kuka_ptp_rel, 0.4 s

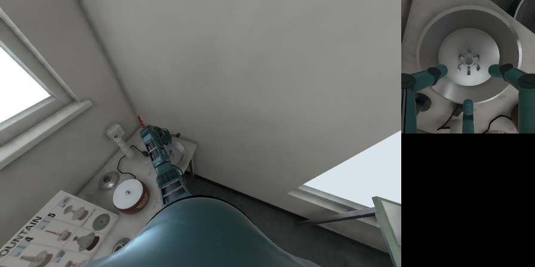R joints -30 36 65 -31 -76 -127, 572 218 110, 0 0 -100, -93 37 0, 73, tips 0 -45 152, 39 22 153, -39 22 153. Torso joints 689. Base. Head 0 51. Camera 106 0 838, 63 0 -78, 0 -100 0

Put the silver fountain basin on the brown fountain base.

PTP_REL {A1 -0.11, A2 0.70, A3 -12.28, A4 -2.58, A5 9.04, A6 7.56}
GRIP(73.3)
